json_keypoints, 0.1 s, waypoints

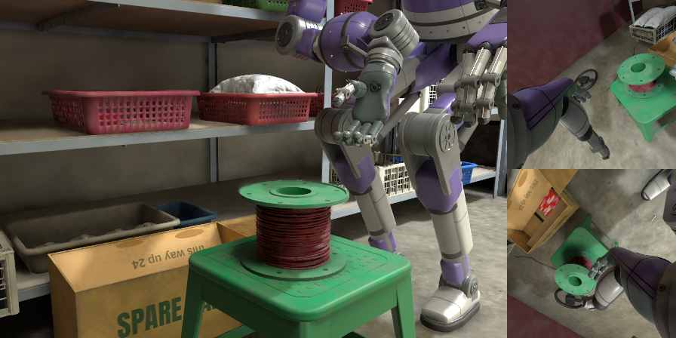R 378 78 466, 96 20 -21, -21 0 -98, 41, tips 15 19 124, 21 75 126, 4 75 125, -12 76 122. L 356 299 484, 0 0 -100, -100 0 0, 96, tips 15 12 123, 21 -106 124, 4 -106 125, -13 -107 122. Camera 961 581 519, -61 -77 -18, -78 62 0
{"right": {"points": [263.3, 54.0, 490.6, 384.7, 78.1, 495.7, 371.7, 78.0, 435.7], "thumb": [14.6, 18.9, 124.1], "index": [20.8, 75.4, 125.5], "middle": [3.8, 75.2, 125.4], "ring": [-12.2, 75.5, 121.7]}, "left": {"points": [356.6, 298.8, 603.6, 298.2, 298.9, 483.7, 414.2, 298.9, 483.4], "thumb": [15.0, 12.0, 123.1], "index": [21.1, -105.7, 124.2], "middle": [4.0, -106.2, 125.3], "ring": [-12.5, -106.9, 121.5]}}

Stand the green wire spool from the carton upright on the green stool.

{"done": true}
